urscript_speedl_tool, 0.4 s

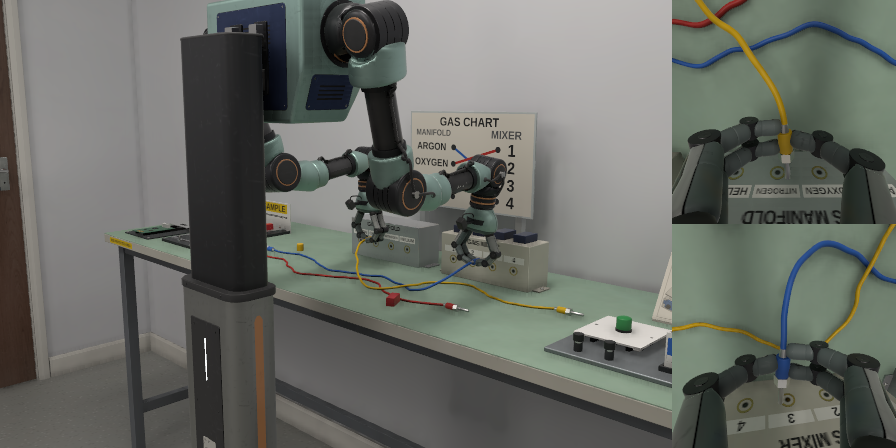R 331 409 1665, -8 99 11, -70 -14 70, 7, tips 0 -14 128, 12 10 130, -12 10 130. L 89 408 1942, 0 100 0, -63 0 77, 7, tips 0 14 128, 12 -10 130, -12 -10 130. Base. Camera 478, 0 18 98, 100 1 0

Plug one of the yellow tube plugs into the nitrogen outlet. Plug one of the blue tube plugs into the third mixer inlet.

speedl(in_tool([-0.043, 0.002, 0.069, 0.00, 0.03, -0.10]), a=5) # right
rq_move(255) # right
set_thumb([0.000, 0.000, 0.000]) # right
set_index([0.000, 0.000, 0.000]) # right
set_middle([0.000, 0.000, 0.000]) # right
speedl(in_tool([-0.034, -0.020, 0.071, 0.01, -0.01, 0.10]), a=5) # left
rq_move(255) # left
set_thumb([0.000, 0.000, 0.000]) # left
set_index([0.000, 0.000, 0.000]) # left
set_middle([0.000, 0.000, 0.000]) # left
set_base([0.000, 0.000, 0.000])
